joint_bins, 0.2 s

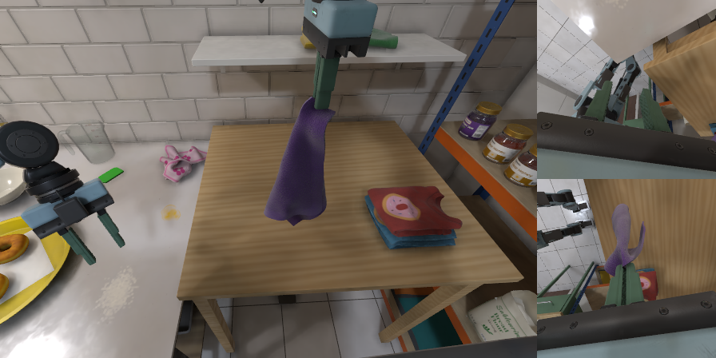R joints 136 26 -91 86 -65 103 -29, 475 -119 1233, 0 -1 -100, 100 3 0, 2. L joints 111 58 -100 101 118 -88 78, 404 276 990, -38 -28 -88, 60 -80 0, 41. Torso joints 470. Base. Head -6 45. Camera 152 -8 1393, 71 -7 -70, -10 -99 0

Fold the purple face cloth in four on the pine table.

128 128 128 128 128 128 128 2 128 129 128 128 128 128 128 94 128 139 103 125 128 128
